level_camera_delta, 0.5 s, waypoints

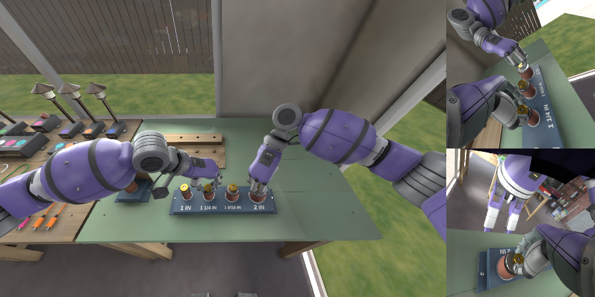R 119 432 229, -1 100 1, -59 0 -81, 17, tips 14 31 123, 23 64 125, 6 63 124, -10 40 63. L -50 433 225, -1 100 0, -94 -1 -34, 18, tips 16 -31 124, 23 -64 124, 6 -64 125, -10 -40 64. Base. Head 0 48. Camera 527, 0 74 67, 100 0 0

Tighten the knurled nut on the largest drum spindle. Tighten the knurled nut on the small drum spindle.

R500500499499622500484t504519494i499490497m500493497r500501495 L501499501499621499484t501481494i499508498m500509497r500500495 B500500500
